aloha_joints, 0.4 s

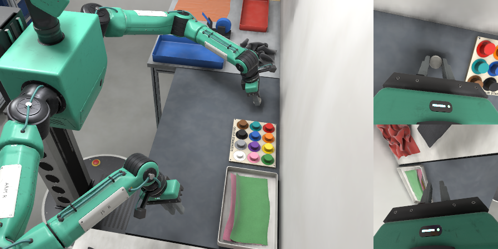R joints 71 75 -74 130 64 -77 -34, 512 -339 152, 42 0 -91, -91 -1 -42, 20. L joints 64 42 -69 83 58 -75 39, 732 295 34, 34 0 -94, 0 -100 0, 31. Torso joints 605. Base. Camera 637 -817 1092, -13 65 -75, 98 19 0
[1.114, 0.732, -1.198, 1.445, 1.018, -1.305, 0.676, 0.28, 1.247, 1.301, -1.285, 2.273, 1.125, -1.351, -0.590, 0.18, 0.605, 0.000, 0.000, 0.000]

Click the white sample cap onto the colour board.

[1.140, 0.704, -1.199, 1.486, 1.012, -1.360, 0.732, 0.23, 1.247, 1.301, -1.285, 2.273, 1.125, -1.351, -0.590, 0.18, 0.605, 0.000, 0.000, 0.000]
